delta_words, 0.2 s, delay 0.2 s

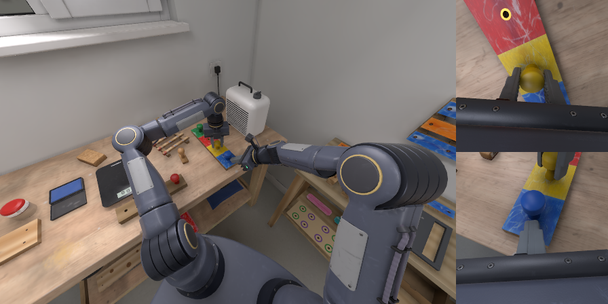R 27 542 440, -68 64 36, 47 -1 88, 0. L -52 529 527, 0 100 0, 99 0 15, 32. Base. Camera 575, 0 74 67, 100 0 0

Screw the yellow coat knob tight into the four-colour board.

R down 5 near 1 tipaway 0 L down 2 tipaway 0 open 15 B500500500
